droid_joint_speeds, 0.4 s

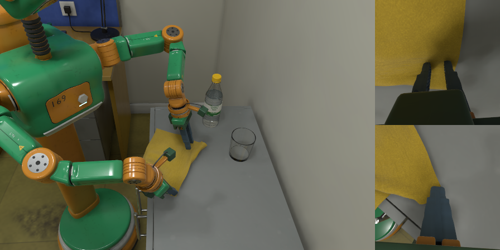R joints 71 1 -71 50 -98 67 -38, 452 80 17, 8 50 -86, 99 -16 0, 0. L joints 104 68 -120 120 70 -69 -100, 360 264 15, 24 10 -97, -39 92 0, 20. Torso joints 726. Camera 761 -264 738, -45 57 -69, 76 65 5

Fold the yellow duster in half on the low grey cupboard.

[0.05, 0.02, -0.07, 0.02, -0.17, -0.05, 0.52, 1.00, -0.13, -0.18, 0.04, -0.37, -0.23, 0.39, -0.41, 0.75, 0.000]
